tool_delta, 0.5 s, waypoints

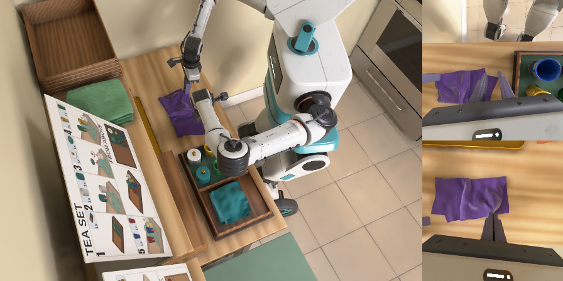R -77 1177 918, -12 99 -3, -29 0 96, 2. L 15 1171 742, 10 97 23, 55 14 -82, 30. Base. Camera 1230, 2 87 49, 100 -3 0

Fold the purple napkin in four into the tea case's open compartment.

R519541499502495484498 L500500500 B500500500
